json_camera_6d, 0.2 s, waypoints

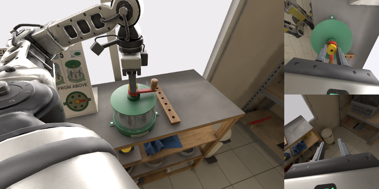R 564 182 81, 24 -9 96, 95 21 -22, 42. L -30 -30 400, 0 74 67, -7 -67 74, 30. Base. Head 46 42. Camera 428, 0 -74 -67
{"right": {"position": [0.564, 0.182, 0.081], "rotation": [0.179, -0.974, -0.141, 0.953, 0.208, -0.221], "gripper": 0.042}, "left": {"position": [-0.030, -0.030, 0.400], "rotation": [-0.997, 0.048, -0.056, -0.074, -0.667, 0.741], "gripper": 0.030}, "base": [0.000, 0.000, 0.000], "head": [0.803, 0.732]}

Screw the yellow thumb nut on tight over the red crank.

{"right": {"position": [0.564, 0.182, 0.081], "rotation": [0.179, -0.974, -0.141, 0.953, 0.208, -0.221], "gripper": 0.042}, "left": {"position": [-0.030, -0.032, 0.400], "rotation": [-0.997, 0.042, -0.062, -0.074, -0.667, 0.741], "gripper": 0.045}, "base": [0.000, 0.000, 0.000], "head": [0.801, 0.733]}
